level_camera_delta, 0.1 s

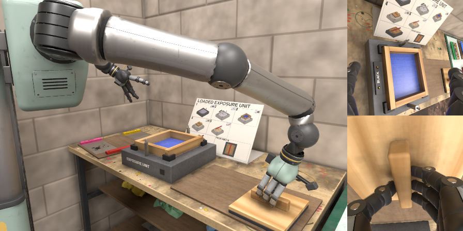R 293 417 705, -24 94 25, -71 0 -70, 16, tips 0 -19 144, 23 14 147, 0 15 146, -23 15 146. L -168 133 1254, 79 61 8, 48 -54 -69, 126, tips 0 76 145, 23 -102 129, 0 -74 146, -23 -103 129. Base. Camera 477, 0 21 98, 100 2 0

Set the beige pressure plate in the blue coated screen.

R500497500500500500485t500529484i500482493m500485494r500485494 L500500500500500500499t500500500i500500500m500501500r500501501 B500500500
